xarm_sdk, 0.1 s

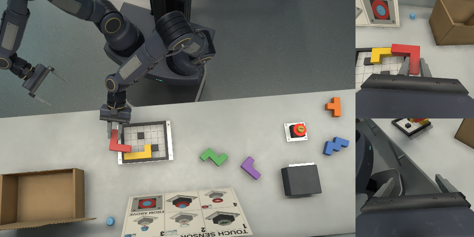R 408 -300 78, 15 75 -64, 98 -19 0, 110. L 504 -2 100, 76 11 -64, 21 -97 9, 26. Base. Camera 639 308 1309, -23 -8 -97, -33 95 0
right.set_servo_cartesian([408.4, -300.0, 78.0, 179.9, -50.2, 79.1])
right.set_gripper_position(850)
left.set_servo_cartesian([504.3, -1.9, 100.1, 172.2, -49.6, 18.4])
left.set_gripper_position(203)
base.move(0.0, 0.0, 0.0)

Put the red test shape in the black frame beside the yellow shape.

right.set_servo_cartesian([408.3, -300.1, 78.1, 179.9, -50.2, 79.1])
left.set_servo_cartesian([499.8, 20.8, 90.6, 177.5, -49.1, 21.5])
left.set_gripper_position(0)
base.move(-0.1, 0.1, 0.0)
